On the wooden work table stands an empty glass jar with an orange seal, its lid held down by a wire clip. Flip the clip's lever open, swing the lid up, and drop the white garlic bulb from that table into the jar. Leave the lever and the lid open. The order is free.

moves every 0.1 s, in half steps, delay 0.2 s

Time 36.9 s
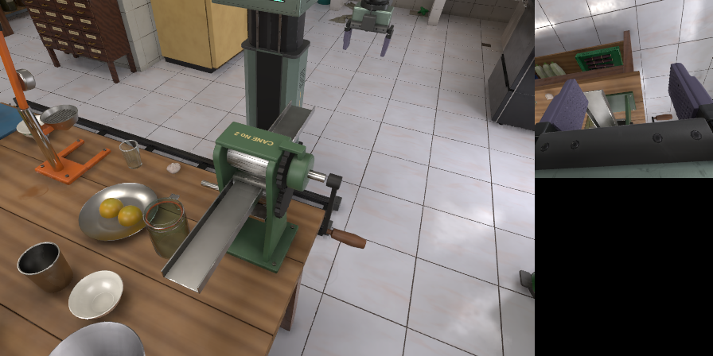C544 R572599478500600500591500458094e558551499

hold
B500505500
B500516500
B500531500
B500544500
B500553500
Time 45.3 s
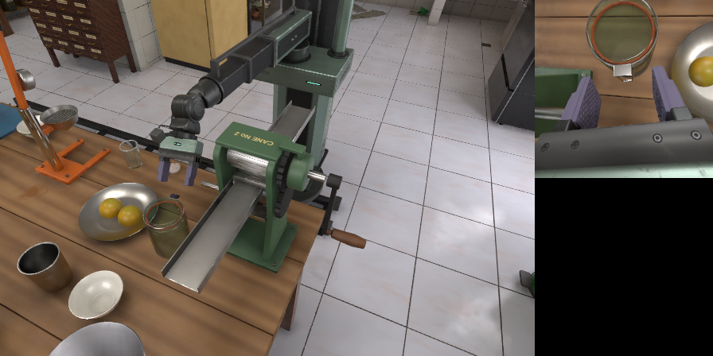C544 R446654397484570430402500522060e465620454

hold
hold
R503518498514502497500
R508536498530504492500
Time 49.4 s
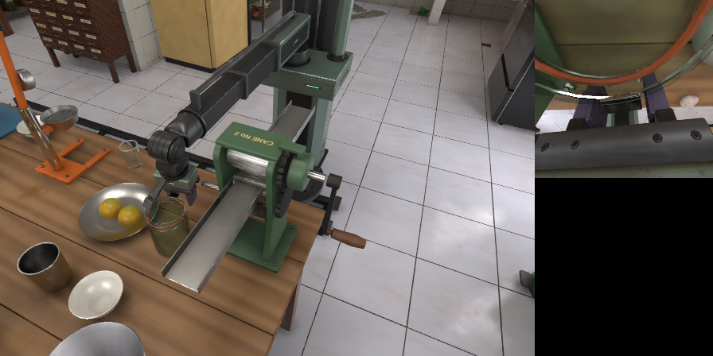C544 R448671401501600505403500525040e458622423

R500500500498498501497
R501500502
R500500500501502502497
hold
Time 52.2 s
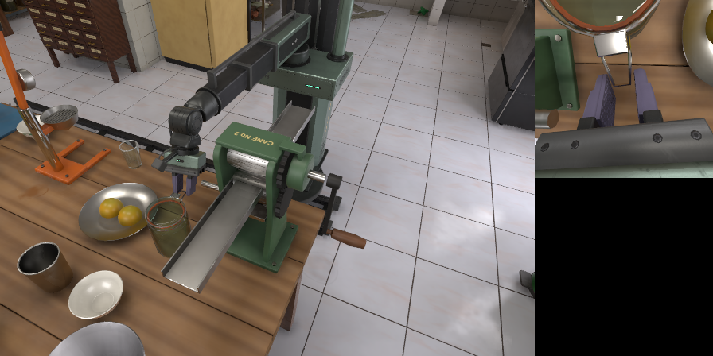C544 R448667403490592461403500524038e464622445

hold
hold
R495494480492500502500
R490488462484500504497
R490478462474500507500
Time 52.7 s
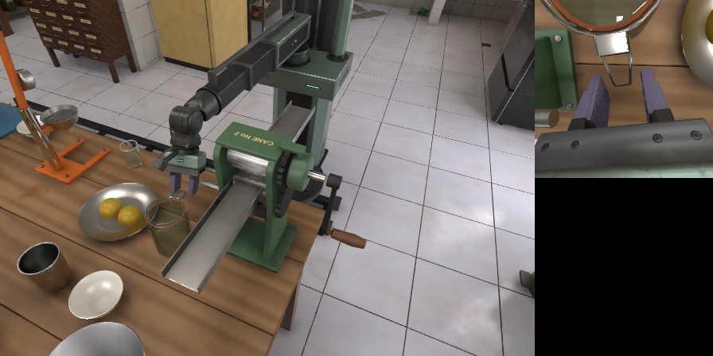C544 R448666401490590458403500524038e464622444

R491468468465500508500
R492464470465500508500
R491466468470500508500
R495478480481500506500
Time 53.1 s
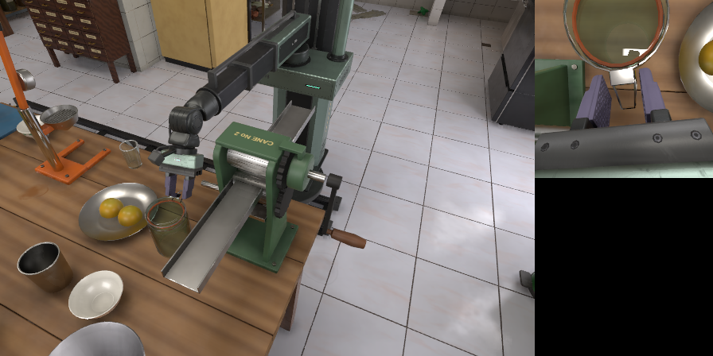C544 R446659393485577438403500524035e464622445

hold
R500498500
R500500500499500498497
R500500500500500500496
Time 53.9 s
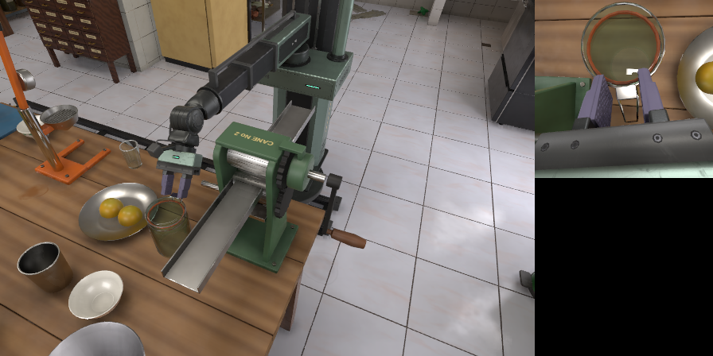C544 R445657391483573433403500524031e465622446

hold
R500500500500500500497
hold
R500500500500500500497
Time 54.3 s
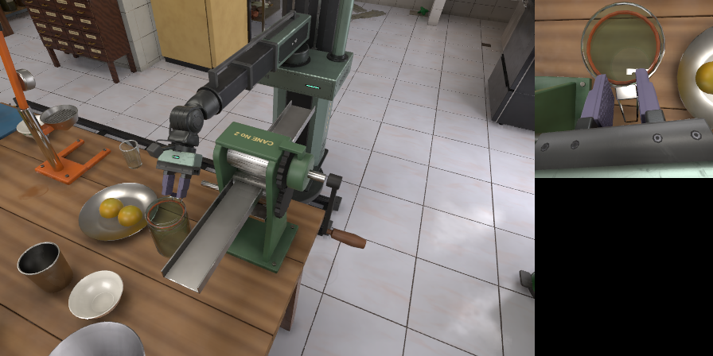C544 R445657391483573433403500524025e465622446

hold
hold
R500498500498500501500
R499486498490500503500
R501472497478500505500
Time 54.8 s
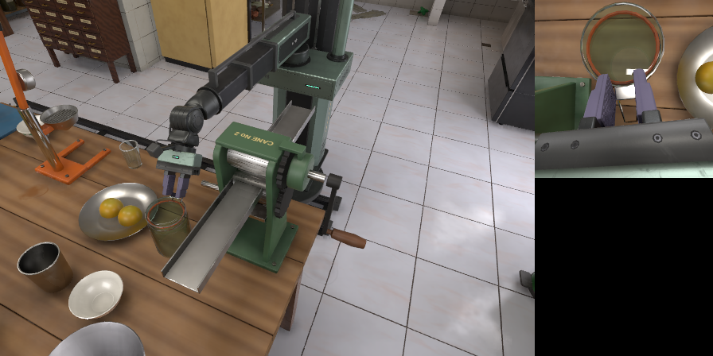C544 R445657391483572433403500525024e465622446

R499462494472500507500
R497456490468500509500
R497452486468498509500
R496450481467498507500
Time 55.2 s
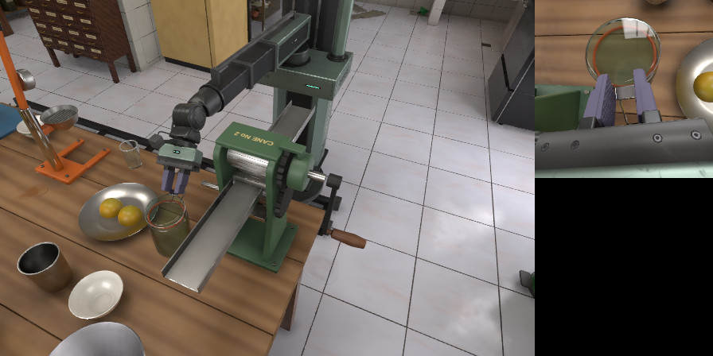C544 R445651390480560422403500525024e466622451

R494450473467500507500
R491452468470500508500
R491456464474500507500
R491462459476500506500
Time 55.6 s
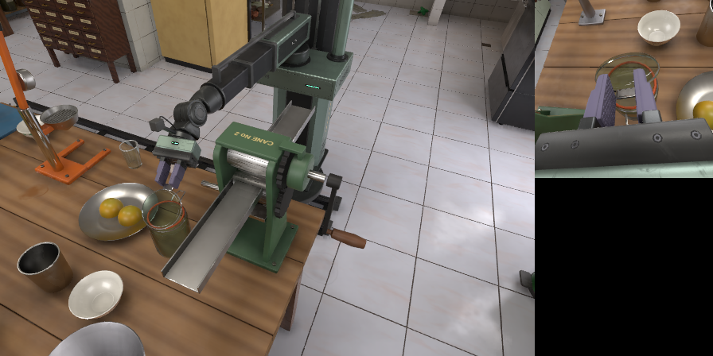C544 R444641385478538410403500524024e466622451

R489466456480500505500
R489472456483500503500
R488478454488500502500
R489484456490500503512
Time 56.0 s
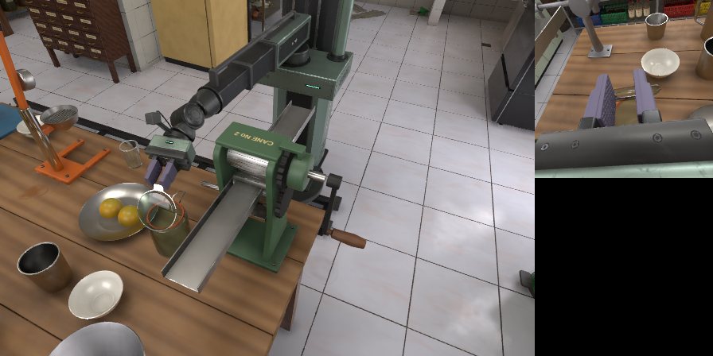C544 R441632375476521405403500525024e464622444

R493492472
hold
R500498500
hold
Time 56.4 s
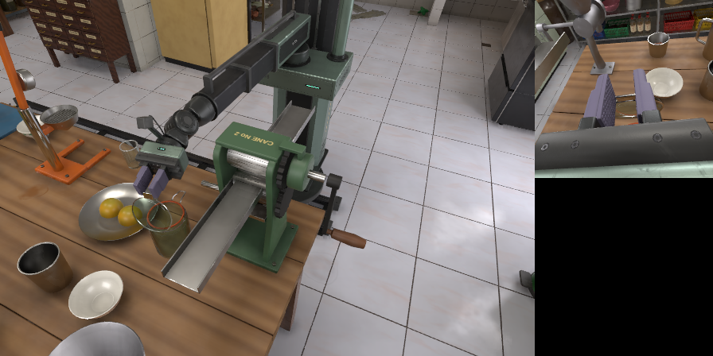C544 R439630369476517405403500525024e462622438

hold
R499500498500500500512
R495500482
R491502464502500499504
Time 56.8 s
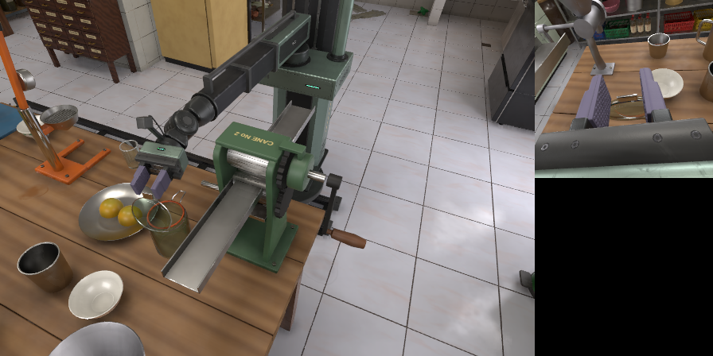C544 R439630369476517404403500525043e462622438

R487520448510500497500
R486534442519500494504
R487524443514500497500
R488506450
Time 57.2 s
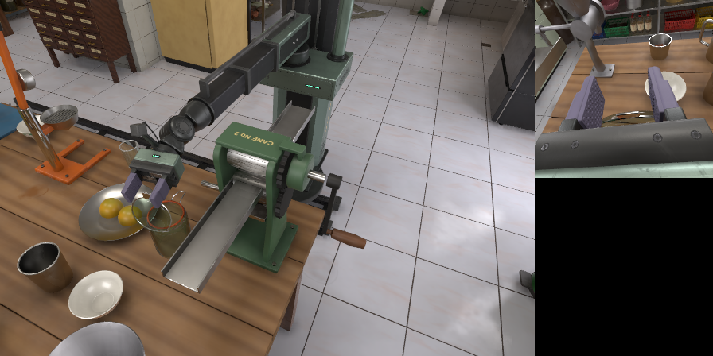C544 R437633360476523406403500524056e459622427

R489502456
R489508456503500498500
R490514457508500498500
R490516462511500499500
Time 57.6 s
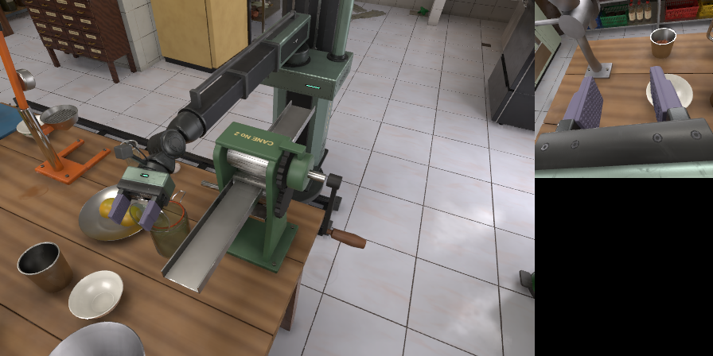C544 R434635349476527407403500525056e456622416

R493510479
R497504495
hold
hold
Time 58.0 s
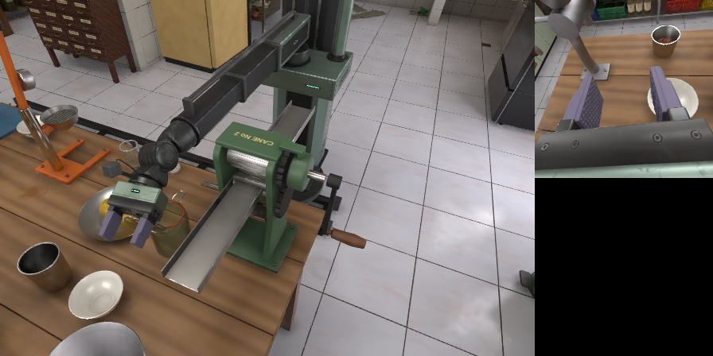C544 R433638343477533408403500525056e454622410

R506490524494500501500
R514478550488500502503
R519472572484500504500
R522472584484500504500
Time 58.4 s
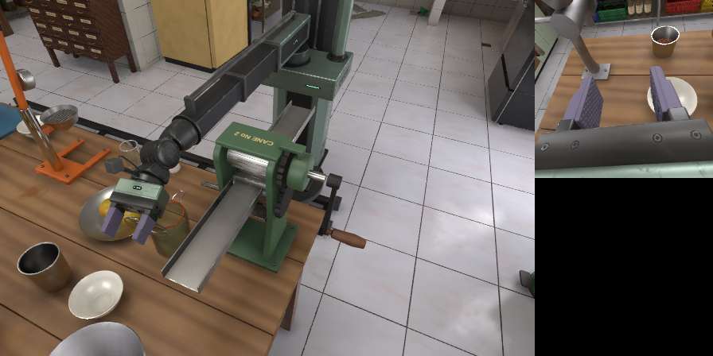C544 R434636348476528407403500525056e456622416

R521480596488500502500
R518490598
R513498598
R507504599502502499503
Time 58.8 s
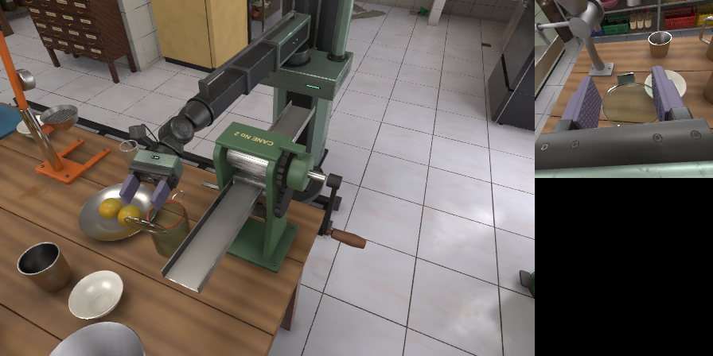C544 R439631371476520405403500525059e461622437

R503506599504504500500
R500510598506504499500
R497514600508504498500
R492516601510504497500
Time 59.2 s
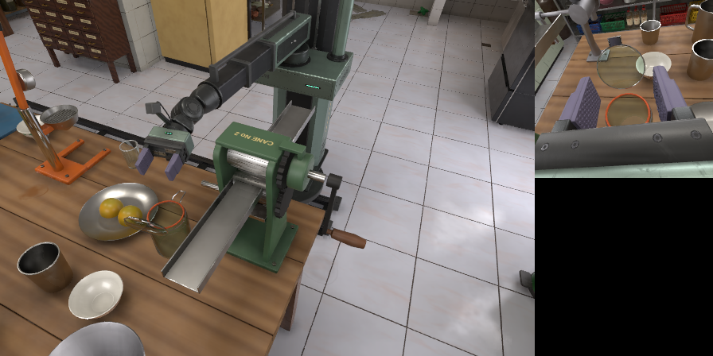C544 R440633393474523406404500527062e465622458

R488520598511506496500
R486524597514506497503
R483528597516508496500
R481532598519508494500
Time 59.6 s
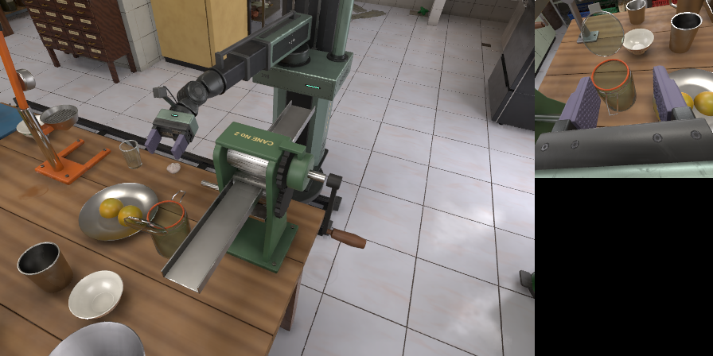C544 R437637416471532410405500531063e465622478

R482536595521508493500
R479540594523508492500
R477544595526510490500
R478546592530510488500
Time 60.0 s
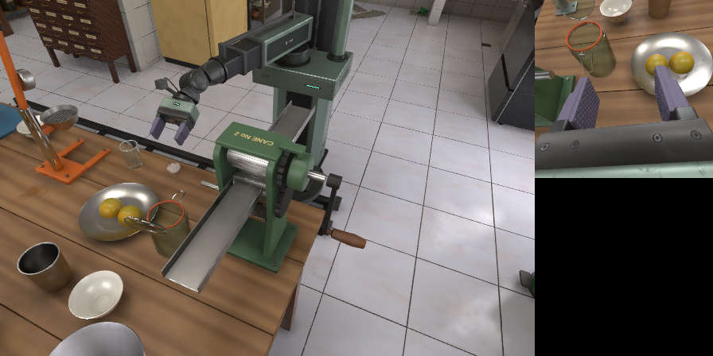C544 R434644434468544416407500536065e465622495

R481544584530510488500
R482540574527508487500
R486532556522506490500
R489524538517506493500
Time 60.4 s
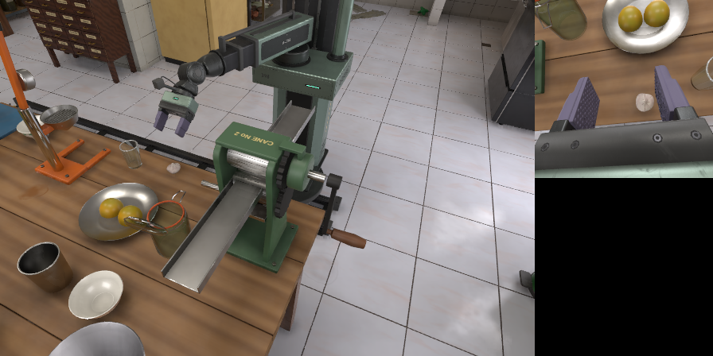C544 R430653453468563429409500542065e463622506

R495514519
R498506505
R498502501502500499500
hold
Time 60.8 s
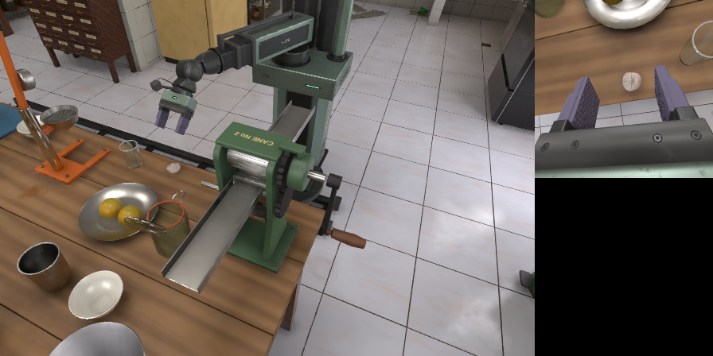C544 R429656459468569435410500544065e462622508

R499500498
hold
hold
R500504500
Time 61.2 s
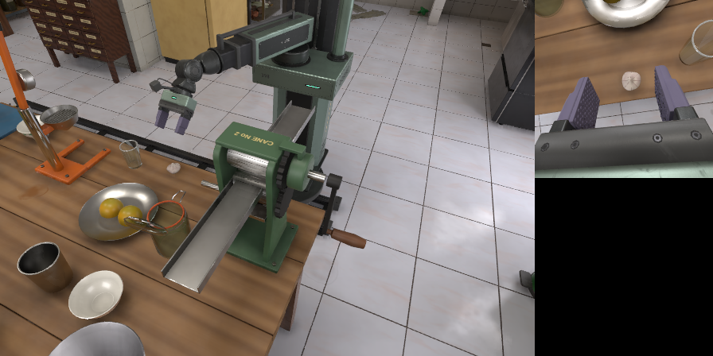C544 R428656458469570435410500544065e461622508

R500514500e501514502
R500528500e500528500
R500542500e500538500
R500552500e498544497
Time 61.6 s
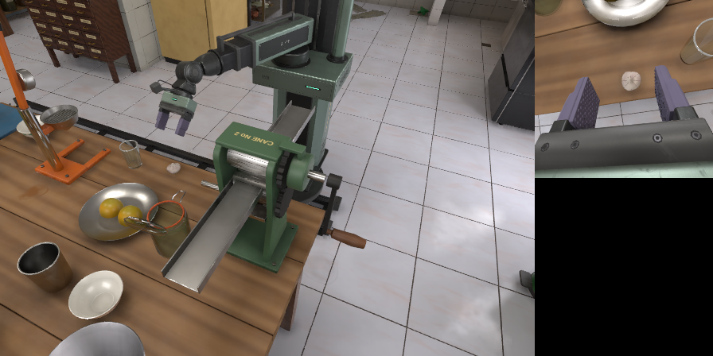C544 R428659459468570435410500544065e461625508

R500556500e497544495
R500554500e498544497
R500552500e499542498
R500552500e502542499
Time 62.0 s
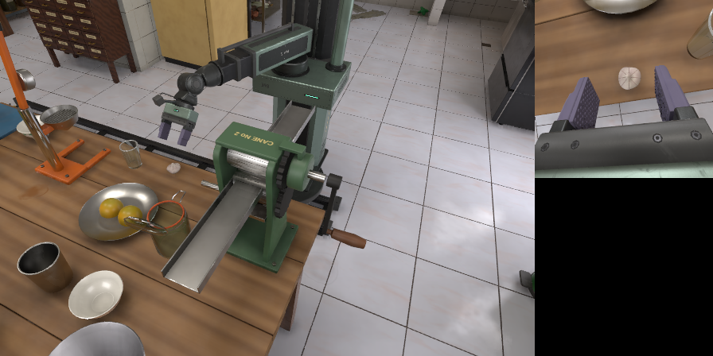C544 R428670459469571437410500544065e461635507

R500550500e502542499
R500552500e500542500
R500552500e500542500
R500544500e501542502
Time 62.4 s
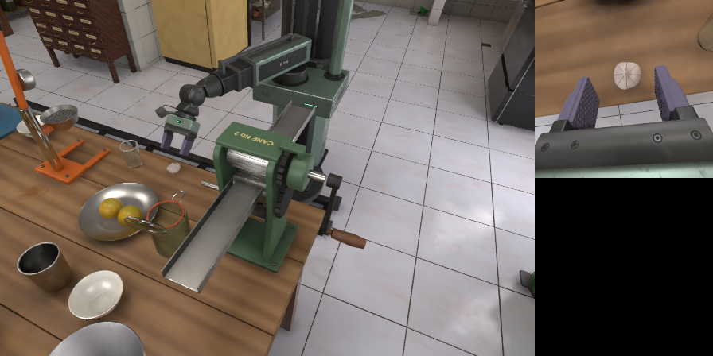C544 R428680458469571437410500544065e461645507

R500532500e505538504
R500516500e502520503
hold
hold
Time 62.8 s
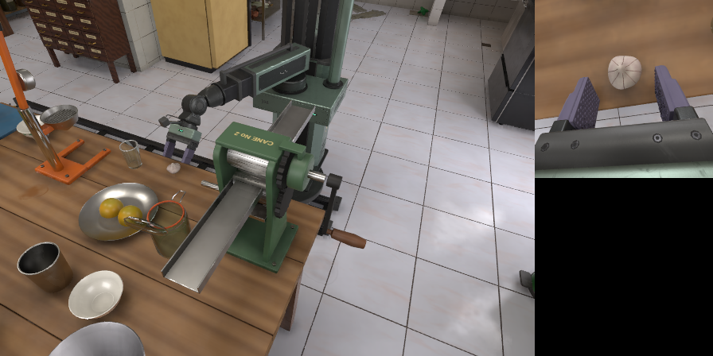C544 R428687458468569435410500544065e461653508

R492508482507500496500
R483516466513500495500
R482518464513500495500
R488512475509500495500
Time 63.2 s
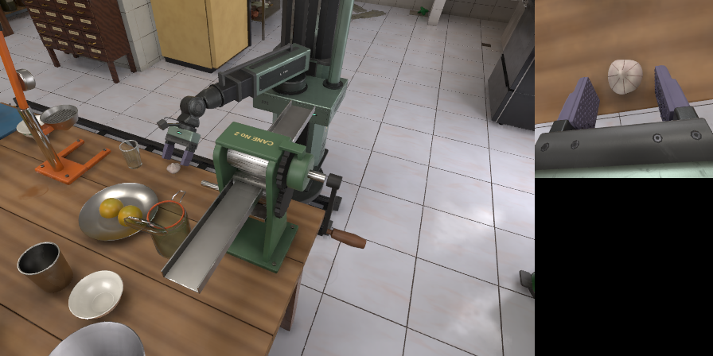C544 R426688455470573439410500544065e458652502

R493506488505500497500
R498502497
hold
R500500500500500500496
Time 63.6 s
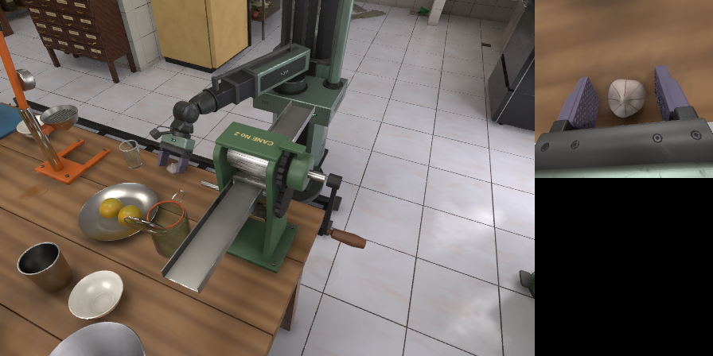C544 R425690451472577442410500544065e456653498

hold
hold
hold
R500500500500500500496
hold
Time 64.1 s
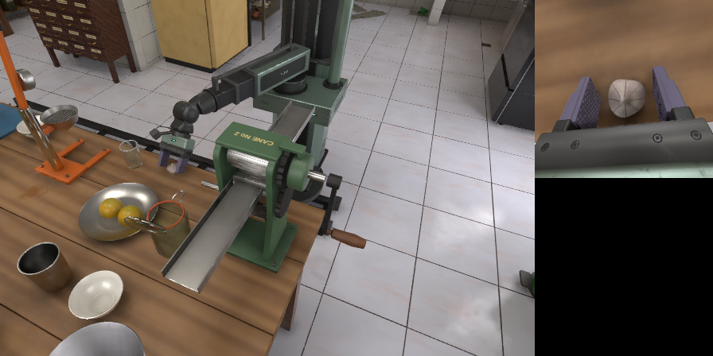C544 R425690451472577442410500544057e456653498

R500500500500500500496
hold
R500500500500500500496
hold
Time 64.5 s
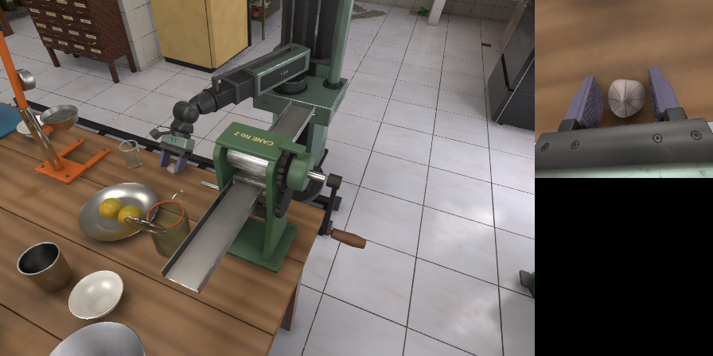C544 R425690451472577442410500544053e456653498

R500500500500500500496
hold
R500500500500500500496
hold
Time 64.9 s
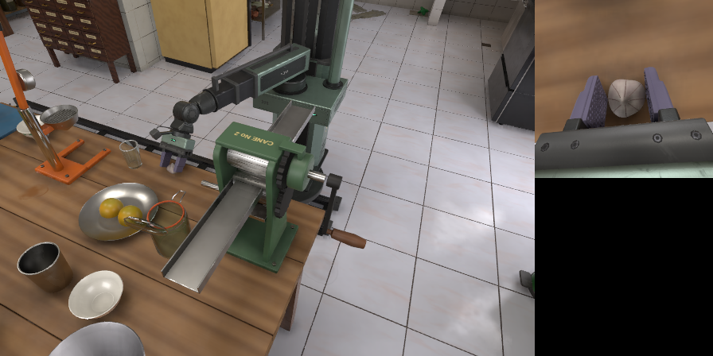C544 R425690451472577442410500544041e456653498

R500500500500500500496
hold
R500500500500500500496
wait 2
R500496500
R500486500e500486500
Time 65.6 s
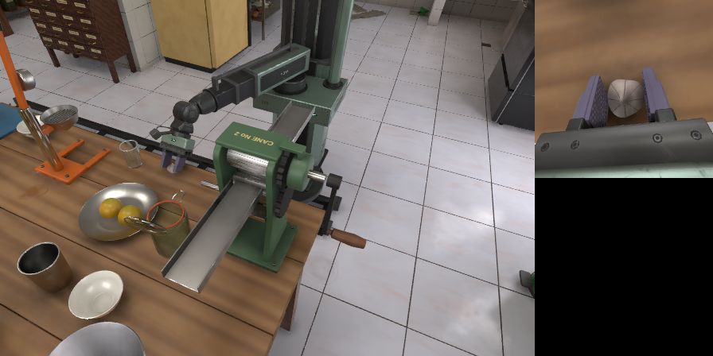C544 R425690451472577442410500544041e456653498

R500472500e500474500
R500460500e501462502
R500450500e502456503
R500444500e503456505
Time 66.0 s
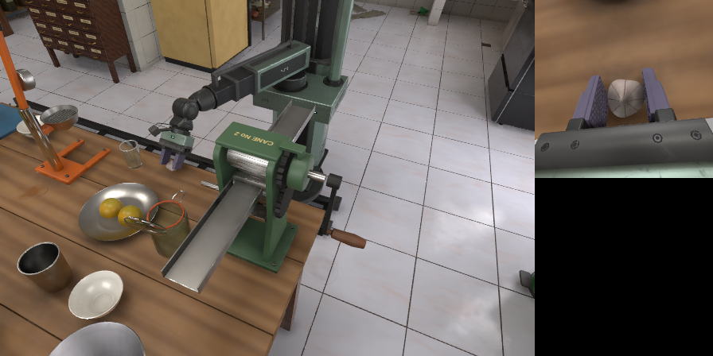C544 R425684451472577442410500544041e456647498

R500446500e503456505
R500446500e502458503
R500448500e501458502
R500448500e501458502
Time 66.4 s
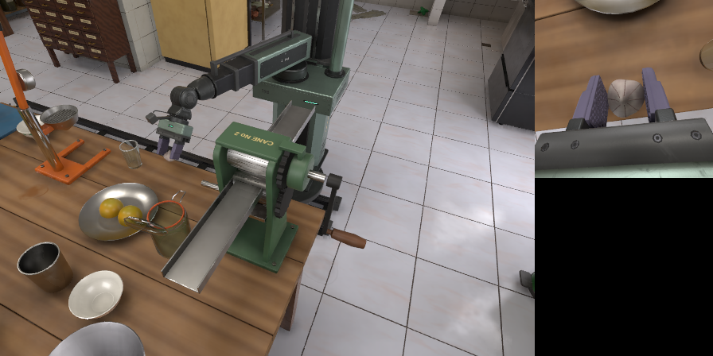C544 R425674451471575441410500544041e456637498

R500448500e501458502
R500448500e501458502
R500450500e500458500
R500460500e498458497
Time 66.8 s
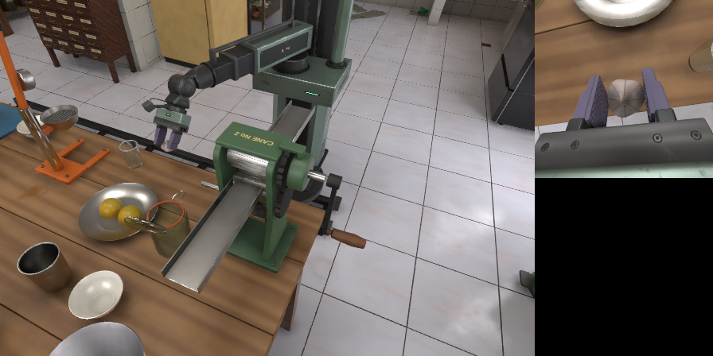C544 R425664451471575441410500544041e456627498

R500474500e498470497
R500490500
hold
hold
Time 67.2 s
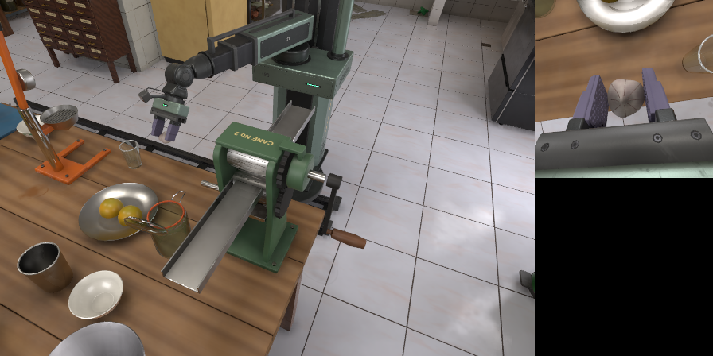C544 R425658451472577442410500544041e456620498

hold
R514492476495496503500
R527486450490492506500
R539482430487488505500
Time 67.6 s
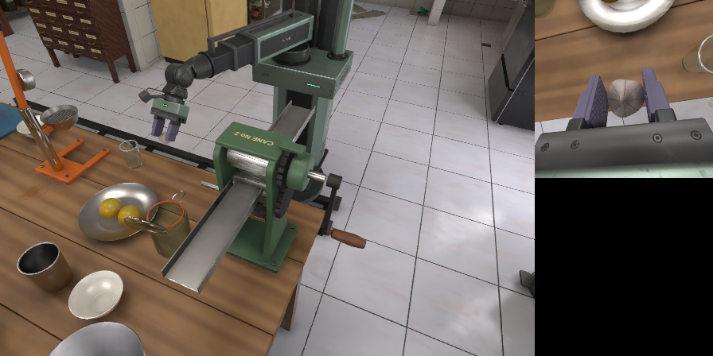C544 R426657449472575441410500543041e457621497

R545478417484486504500
R548480409485486506500
R547482407487486505500
R541486406490488503500
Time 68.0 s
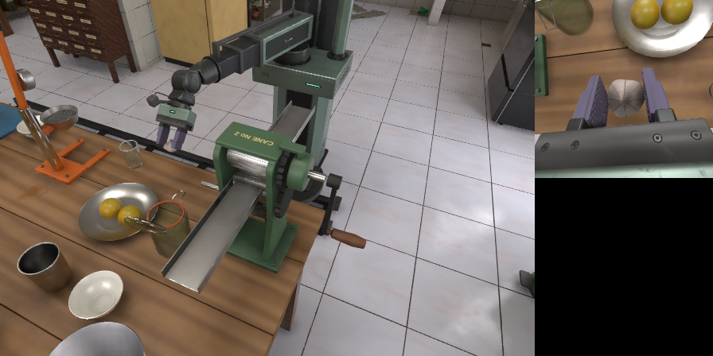C544 R435653432475568431406500534041e463620485

R536488404492490502500
R530492401494492501500
R524494400496492500500
R514496398496494500500
